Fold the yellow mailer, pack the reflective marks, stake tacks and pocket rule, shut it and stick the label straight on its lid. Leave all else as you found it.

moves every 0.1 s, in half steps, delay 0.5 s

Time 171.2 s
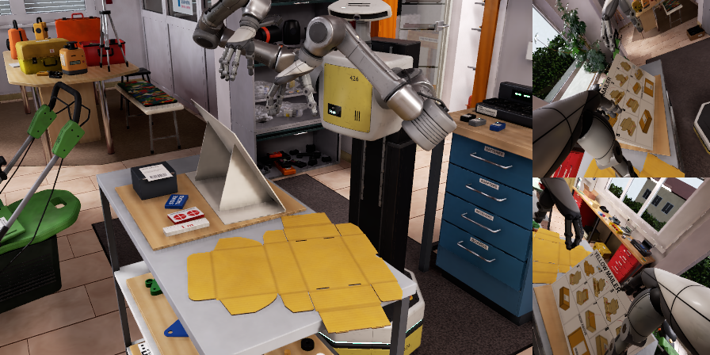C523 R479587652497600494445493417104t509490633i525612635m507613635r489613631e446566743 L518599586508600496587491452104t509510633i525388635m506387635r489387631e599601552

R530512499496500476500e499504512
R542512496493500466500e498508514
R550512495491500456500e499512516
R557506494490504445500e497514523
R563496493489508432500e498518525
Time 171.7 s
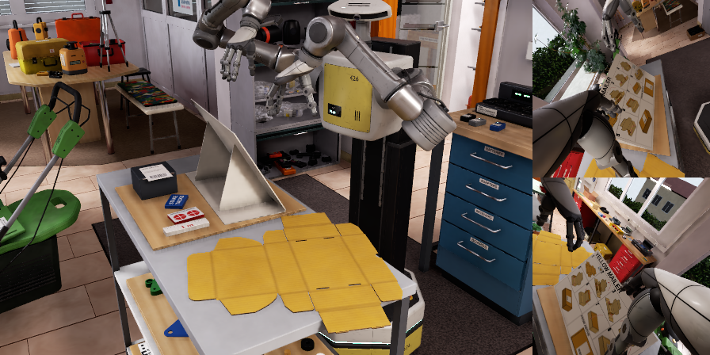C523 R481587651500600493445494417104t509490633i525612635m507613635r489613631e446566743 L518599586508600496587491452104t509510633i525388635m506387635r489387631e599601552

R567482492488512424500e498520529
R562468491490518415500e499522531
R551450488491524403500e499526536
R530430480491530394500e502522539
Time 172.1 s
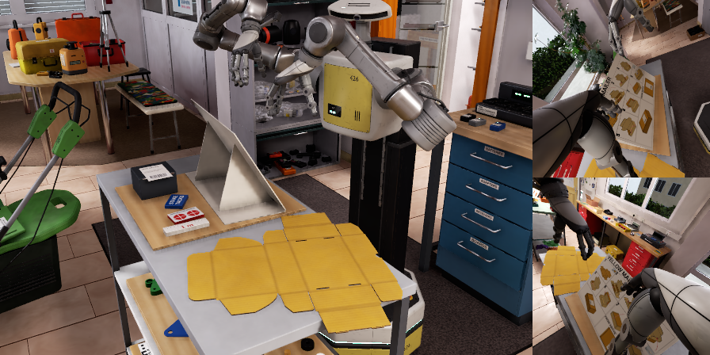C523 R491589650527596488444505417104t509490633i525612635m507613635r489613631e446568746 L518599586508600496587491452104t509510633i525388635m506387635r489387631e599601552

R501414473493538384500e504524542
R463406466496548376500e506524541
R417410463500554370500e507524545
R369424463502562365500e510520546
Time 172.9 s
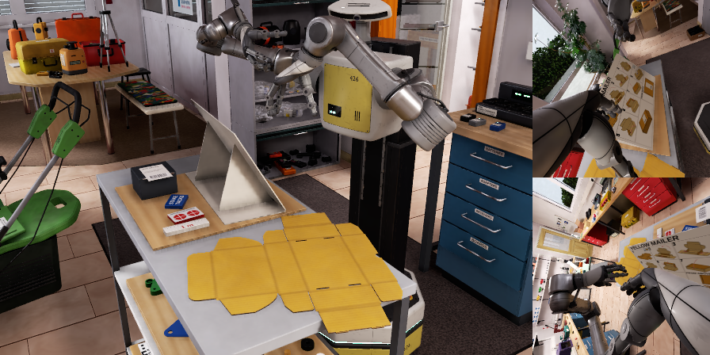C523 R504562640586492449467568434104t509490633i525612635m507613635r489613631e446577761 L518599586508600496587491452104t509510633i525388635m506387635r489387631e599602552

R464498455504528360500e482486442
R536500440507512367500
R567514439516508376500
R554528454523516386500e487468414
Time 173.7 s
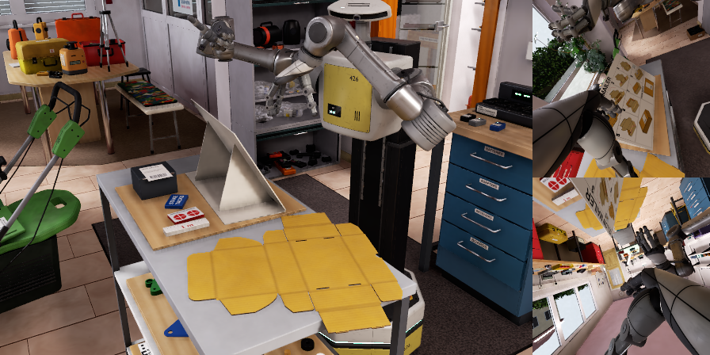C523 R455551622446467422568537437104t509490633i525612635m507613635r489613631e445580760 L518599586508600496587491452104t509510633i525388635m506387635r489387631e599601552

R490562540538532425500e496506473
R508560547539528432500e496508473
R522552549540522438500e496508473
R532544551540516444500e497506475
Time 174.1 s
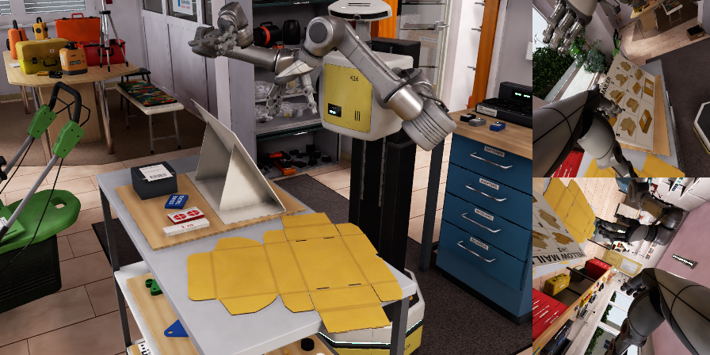C523 R455563618430531436567497425104t509490633i525612635m507613635r489613631e443576746 L518599586508600496587491452104t509510633i525388635m506387635r489387631e599601552

R537536553539512451500e497508475
R540526554536508459500e497508479
R538518551533506465500e498506481
R534512546529502472500e499504483
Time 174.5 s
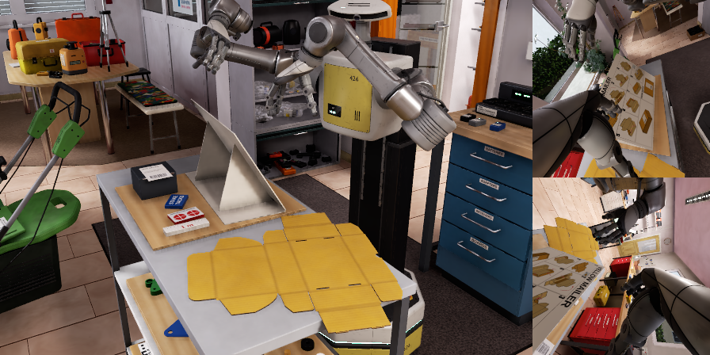C523 R454578628449579466544490411104t509490633i525612635m507613635r489613631e442579741 L518599586508600496587491452104t509510633i525388635m506387635r489387631e599601552

R529508540525500478500e499506483
R524504533519500483500e500502485
R518502525514500487500e499502489
R512500517510498493500
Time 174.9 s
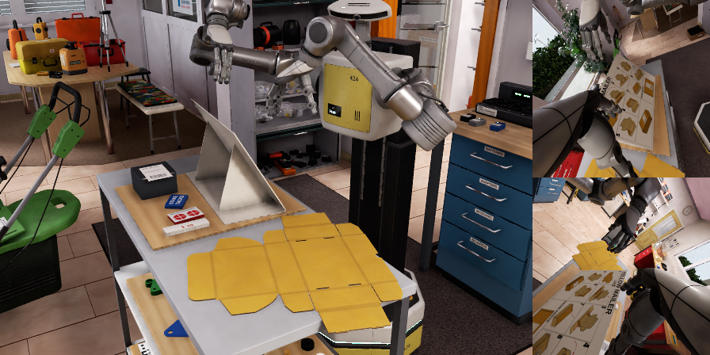C523 R463585640477597494535502406104t509490633i525612635m507613635r489613631e442581738 L518599586508600496587491452104t509510633i525388635m506387635r489387631e599601552

R506500508505498498500
hold
hold
hold
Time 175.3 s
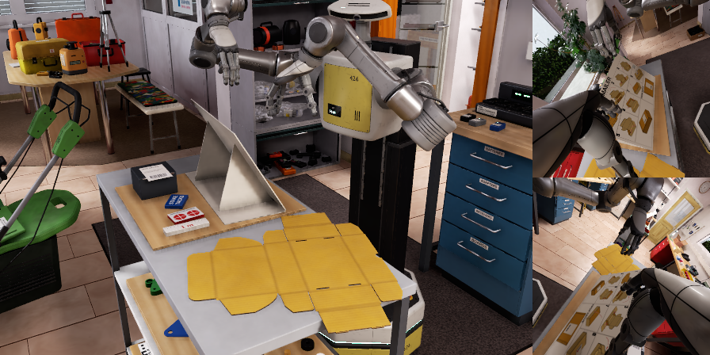C523 R469587649493599510535512407104t509490633i525612635m507613635r489613631e441583736 L518599586508600496587491452104t509510633i525388635m506387635r489387631e599601552

B500502499
B499507497
B498512494
B497517492
B497521490
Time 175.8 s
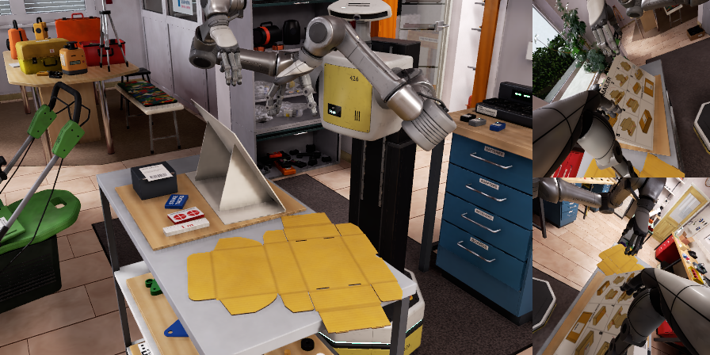C523 R470586650495599513536514408104t509490633i525612635m506613635r489613631e441583735 L518599586508600496587491452104t509510633i525388635m506387635r489387631e599601552

B496526487
B496531485
B495535483
B495539481
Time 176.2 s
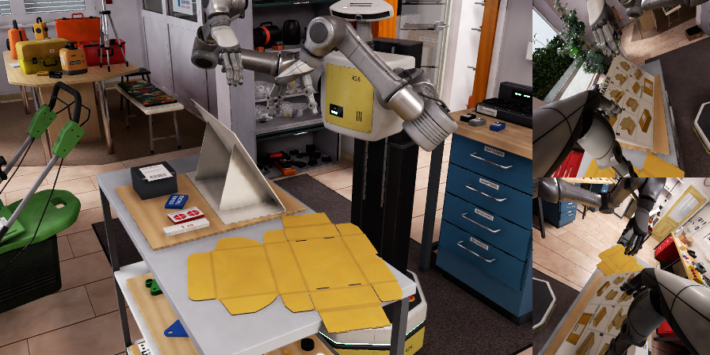C523 R472587650495599513535514408104t509490633i525612635m506613635r489613631e444583735 L519599584508600495587491451104t509510633i525388635m506387635r489387631e600601550

B494543478
B493548476
B493551475
B493555474
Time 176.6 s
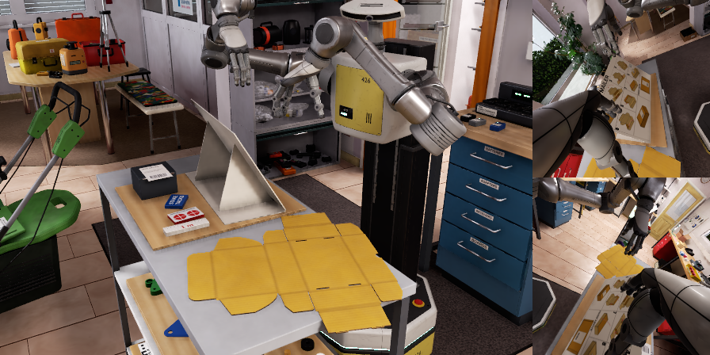C523 R479587647496599513532514406104t509490633i525612635m506613635r489613631e453583733 L523599580508600495585491448104t509510633i525388635m506387635r489387631e602601543

B493558472
B492561470
B492564468
B491567467
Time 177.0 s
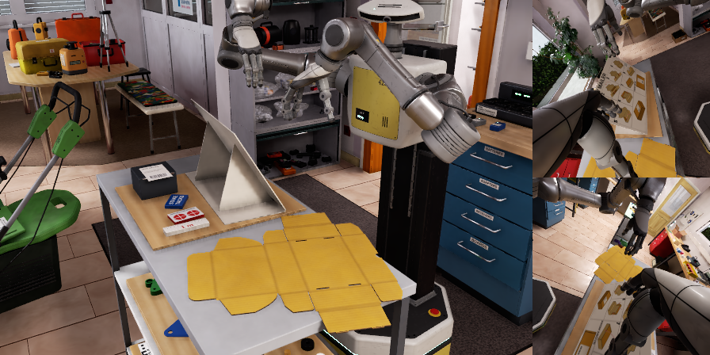C523 R490587642497599514525514404104t509490633i525612635m506613635r489613631e469583730 L529599572507600495581491442104t509510633i525388635m506387635r489387631e606601530

B491569466
B491570466
B491573465
B491575464
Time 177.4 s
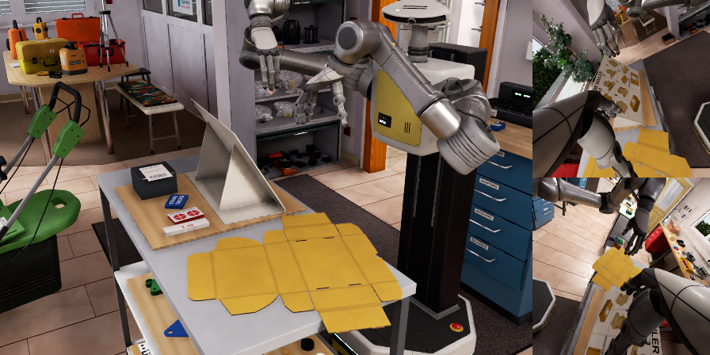C523 R503587633498599514517514402104t509490633i525612635m506613635r489613631e489583723 L537599560507600494576491436104t509510633i525388635m506387635r489387631e609601513

B491574462
B491574462
B491575463
B490576464
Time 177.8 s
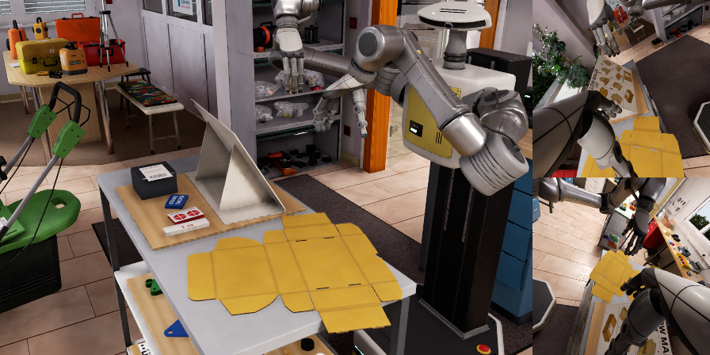C523 R521586618498599515507515401104t509490633i525612635m507613635r489613631e513583714 L547600542506600495569492428104t509510633i525388635m506387635r489387631e611601493

B490577464
B491576464
B491575463
B491573463
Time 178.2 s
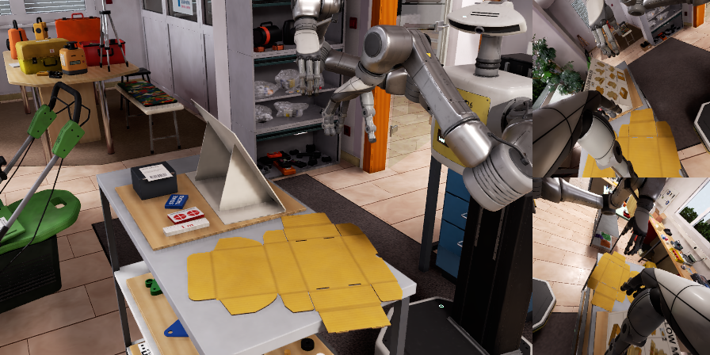C523 R534586610500599514496514401104t509490633i525612635m506613635r489613631e540584705 L551599532505600492561490421104t509510633i525388635m506387635r489387631e607599473

B491571464
B492569466
B492568467
B491566468
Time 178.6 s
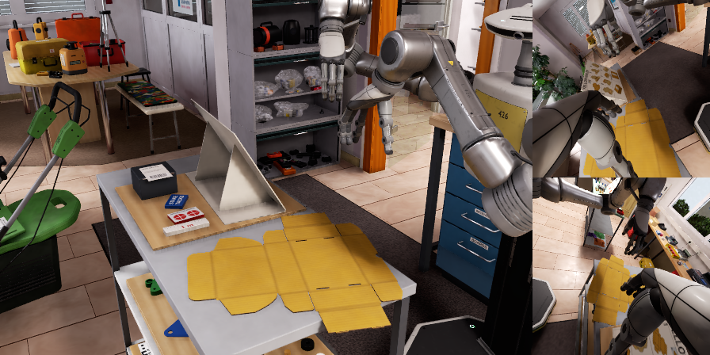C523 R548586594502599514485514402104t509490633i525612635m506613635r489613631e564584687 L557599514504600492552491415104t509510633i525388635m506387635r489387631e606600450

B491563470
B492560471
B493557472
B493553474
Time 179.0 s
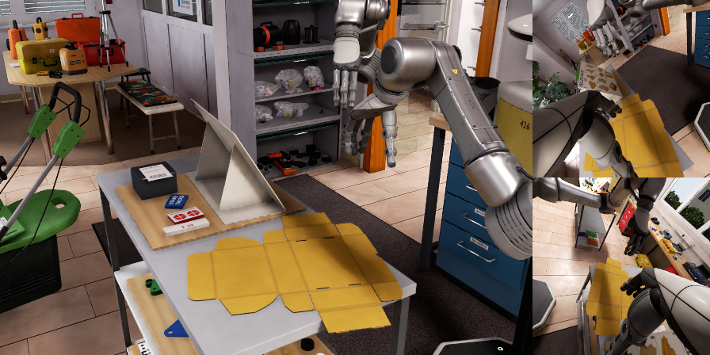C523 R555588579505599513475514404104t509490633i525612635m506613635r489613631e582583666 L556601499505600491543490410104t509510633i525388635m506387635r489387631e604601426

B493549476
B494545478
B494542480
B495538482
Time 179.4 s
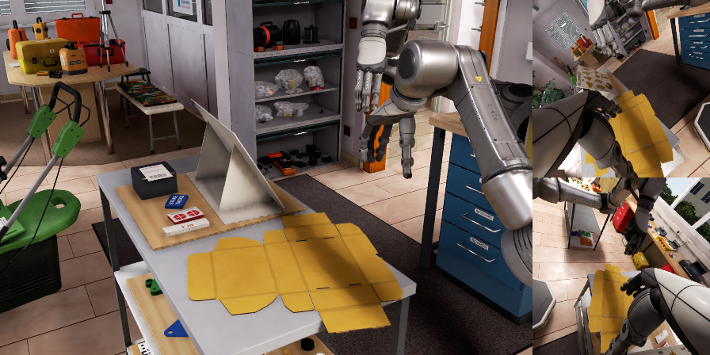C523 R567586563504599513467514407104t509490633i525612635m506613635r489613631e599582648 L560599483503600492535491407104t509510633i525388635m506387635r489387631e599601406

B495533483
B496528485
B497524488
B497519491
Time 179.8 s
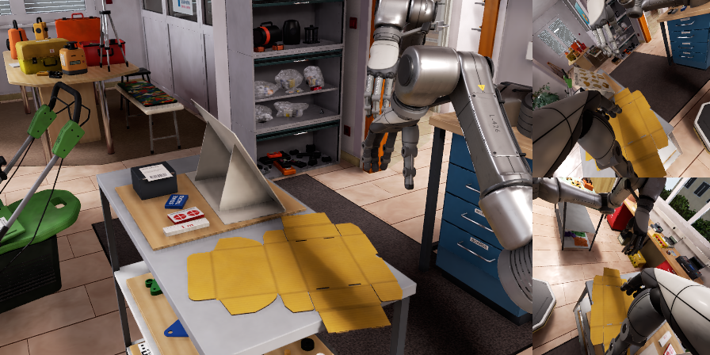C523 R572587551506599513460514409104t509490633i525612635m506613635r489613631e610582633 L560599472502600491528491404104t509510633i525388635m506387635r489387631e593601392

B498514493
B498510496
B499505498
hold
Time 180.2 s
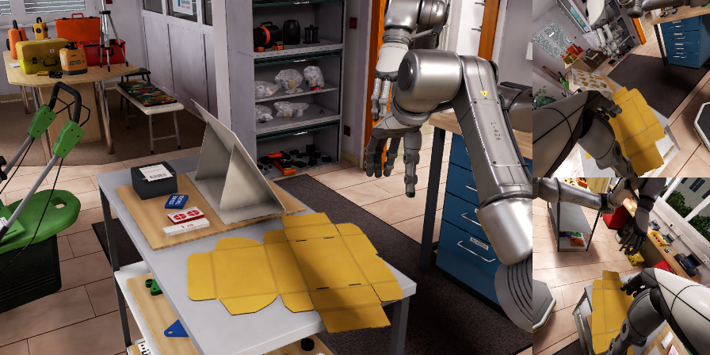C523 R575587543506599513456514411104t509490633i525612635m506613635r489613631e618582623 L559600465502600491523491403104t509510633i525388635m506387635r489387631e589601383

hold
hold
hold
hold
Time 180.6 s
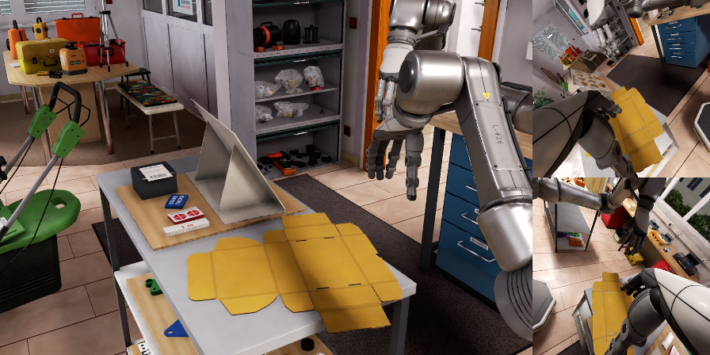C523 R576587540507599513454514412104t509490633i525612635m506613635r489613631e621582618 L559600462502600491522491403104t509510633i525388635m506387635r489387631e587601379

hold
Li498500500m499510500r500504501
Li495500500m499537491r499525499
Li493500500m499559467r499561478
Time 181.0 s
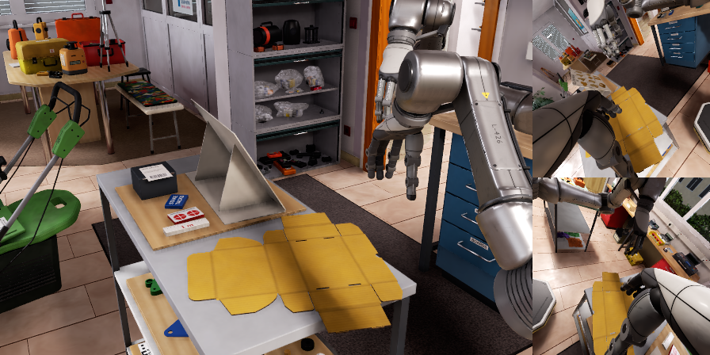C523 R576587541507599512454514412104t509490633i525612635m506613635r489613631e621582618 L559599463502600491521491403104t509510633i525388635m506387635r489387631e587601379

Li494500500m501552450r500564450
Li496500500r502541444
Lm501508477r502511461
Lm501501491r501501488
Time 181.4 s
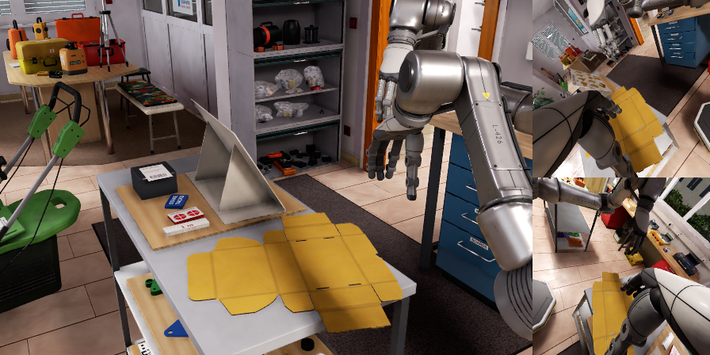C523 R576587540507599513454514412104t509490633i525612635m506613635r489613631e621582618 L559599462502600491521491403103t509510633i524387635m506393635r489389632e587601379

Lr500499496
Lm500500498r500500498
Ri498500500m499490500r500496501
Ri495500500m498463491r499475499 Lr500500499
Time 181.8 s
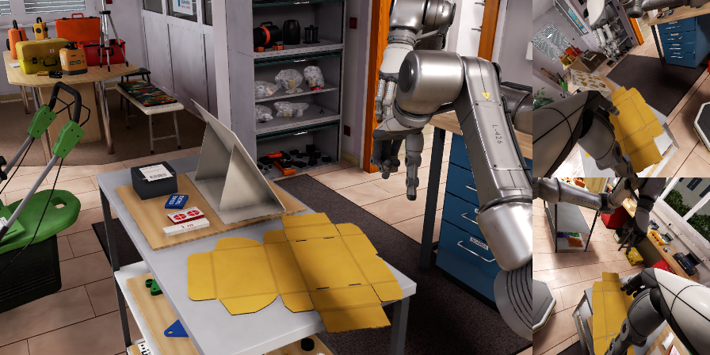C523 R576587540507599513454514412104t509490633i525612635m506613635r489613631e621582618 L559599462502600491521491403074t509510633i517388634m506452587r489457580e587601379

Ri493500500m499441467r499439478
Ri494500499m501448450r500436450
Rr502459444
Rr502489461
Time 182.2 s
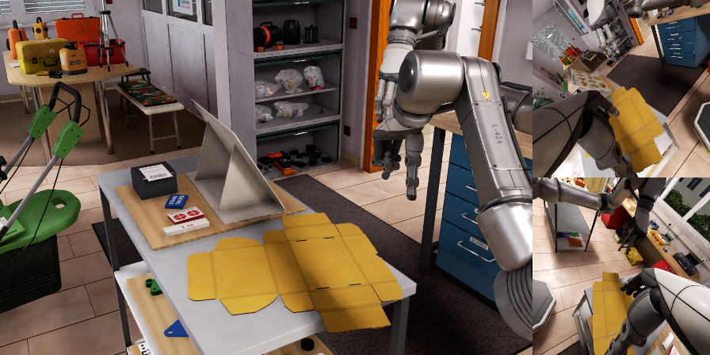C523 R576587540507599513454514412104t509490633i525612635m506613635r489613631e621582618 L559599462502600491521491403073t509510633i516390635m507453581r489457572e587601379

Rm501498492r501499488
Rm500500495r500501495
R495508502500502500500t500502500i499503499m500500496 L496510502500498500500t500498501i500501500
R468540508498506501500r500501498 L474544505500494500500
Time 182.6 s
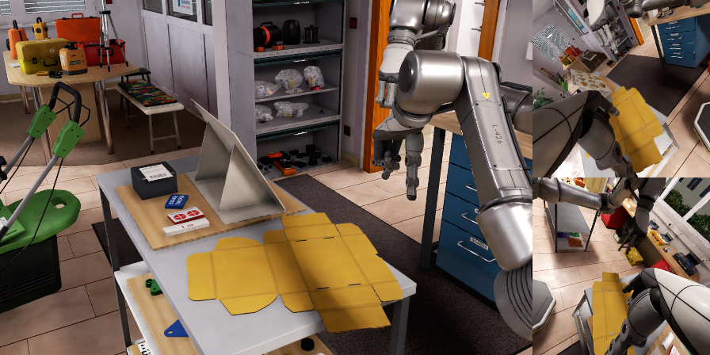C523 R576587540507599513454514412074t509490633i518610635m506550595r488546598e621582618 L559599462502600491521491403073t509510633i516390635m507453581r489457571e587601379

R442570513498512501500t500503501i499502500 L454576510500490500500t501496500i500501500
R430584516498514501500i500501500 L444590512501488502500t500494502i500502501m500500499
R430584516499514503500t500503500i500499500 L444592512501488502500t500501500i500495499m500500499
R434582515500514504500t500504501i500496501 L448592511501488502500t500500501i500498499m500500499
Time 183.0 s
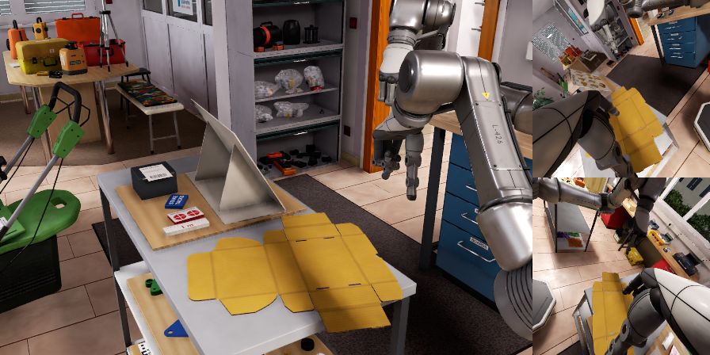C523 R576587540506599513454514412071t509490633i517608636m507547581r489543573e621582618 L559600462502600491522491403073t509510633i516390635m507453580r489457571e587601379

R435582516500514504500t500499500i500499501 L450590510501488502500t500501499i500500499m500500501
R435582516497514503500t500501500i500497500 L448590511501488502500m500500501
R432584515497514503500t500503500i500496500 L446592511501488502500t501497500i500500499
R430584516499514503500t500501500i500499500 L444592512502488504500t501495500i500501498
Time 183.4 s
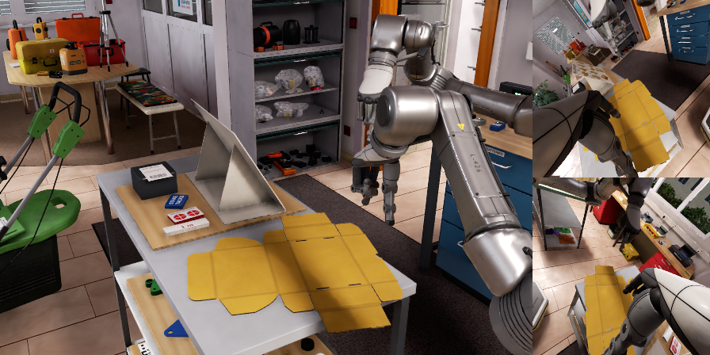C523 R564602543508599511447513416069t509493634i516609635m506547580r489544571e620590618 L549616465503600491529491405065t509505634i517395637m507453580r489457571e587609379

R432584515499514503500t500502499 L444592512502488504500t501495500i500502498
R432582515500514504500 L445590510502488504500t501496500
R433582517500514504500t500502499i500502498 L450588510501488502500t501496500i500499499
R432582515498514505500t501504500i500509498 L457580511501490502500t501495500i500502500
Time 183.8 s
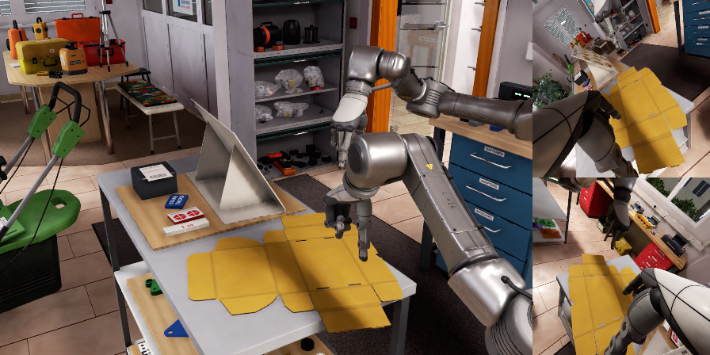C523 R549619547508599508439511422066t509494634i516604636m506547580r489544571e618601618 L537635467504600492537491407063t509506634i517399637m507453580r489457571e587620382

R432584515498514505500t501505500 L468568508502492504500t500498500i499501500
R432582515500514504500t501506500 L484550503t500490501i500512501m500500498r500500499
R436580514499514503500t500508501i500490502m500500499r500500499 L496536500t500498500i499501500m500500499r500500501
R444576512499512503500t500500501i500499500m501500500r500499500 L502528499t500491500i500508500m500500499r500500499
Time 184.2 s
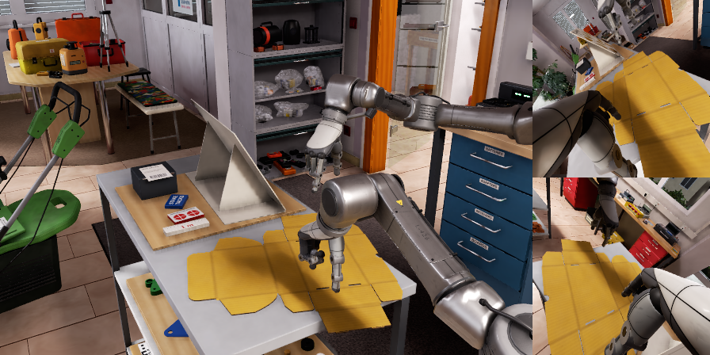C523 R534637550508599507431510428061t510497634i516601637m506547580r489544571e616611614 L525655469504600493544492411056t510500634i517401635m507453581r489457571e587630387

R458566508500508504500t500501500i500500499m500500501 L504524500t500503499i500495499m500500501r500500501
R477550504i500503498m500500501 L503514501
R494536501i500498498
R501528502501502502500i500497498r500501500 Li500494500
